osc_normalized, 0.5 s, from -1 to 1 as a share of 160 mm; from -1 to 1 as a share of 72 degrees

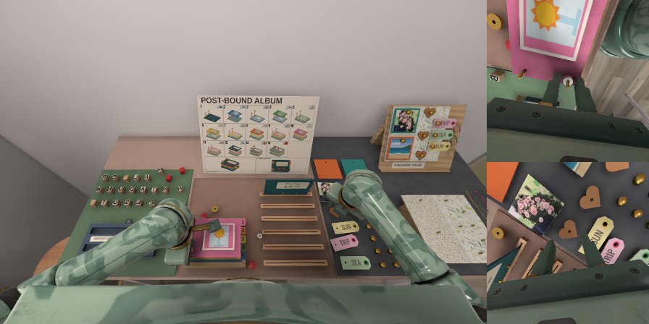R 367 -312 846, 17 -15 -97, -68 -73 0, 44. L 237 150 876, -1 1 -100, -100 -1 1, 25. Base. Head 0 54. Camera 107 0 1472, 58 0 -81, 0 -100 0

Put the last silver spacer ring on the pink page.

[0.000, 0.000, 0.000, 0.000, 0.000, 0.000, 0.20, -0.003, -0.001, 0.108, 0.001, 0.001, 0.007, 0.54, 0.000, 0.000, 0.000, 0.000, 0.000]
